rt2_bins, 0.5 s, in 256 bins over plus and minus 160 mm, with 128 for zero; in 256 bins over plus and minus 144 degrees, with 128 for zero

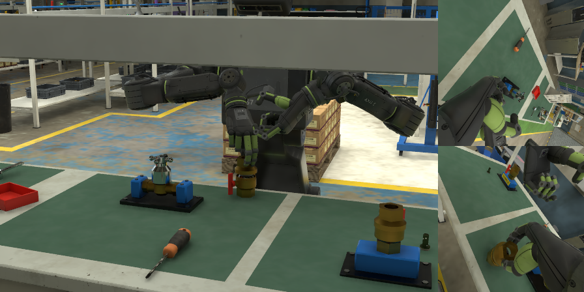R 440 43 984, 0 0 -100, 86 51 0, 38, tips 14 20 124, 23 73 125, 6 73 125, -10 43 56, -22 42 50. L 544 85 1129, 0 -100 0, -50 0 86, 30, tips 16 -16 107, 16 -78 107, 6 -44 74, -10 -40 65, -21 -39 60. Base. Camera 1931 449 1410, -92 -30 -24, -31 95 0

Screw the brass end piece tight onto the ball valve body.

0 128 128 120 128 128 128 192 129 128 128 128 128 128 128 128 128 128 128 128 128 128 128 128 128 128 128 128 128 176 128 128 128 128 128 128 128 128 128 128 128 128 128 128 128 128 128 128
